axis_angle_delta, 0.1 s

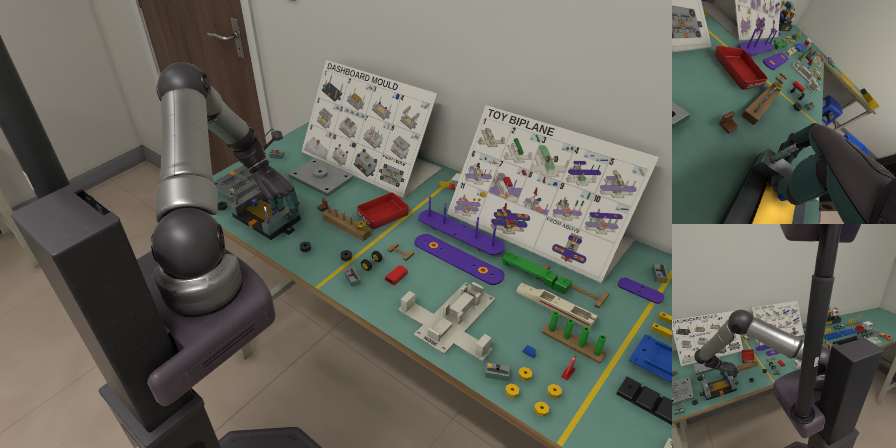R 475 283 43, -1 -5 -100, 3 -100 5, 21, tips 15 30 124, 23 65 126, 7 65 125, -10 43 56, -22 42 51. Base. Camera -234 -682 941, 53 57 -63, 69 -72 -8

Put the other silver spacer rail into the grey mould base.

position: 0.1 0.0 1.9; gripper: 2.4; thumb: 0.0 -0.2 0.0; index: 0.0 0.3 0.0; middle: 0.0 0.2 0.0; ring: 0.0 0.0 0.0; little: 0.0 0.0 0.0
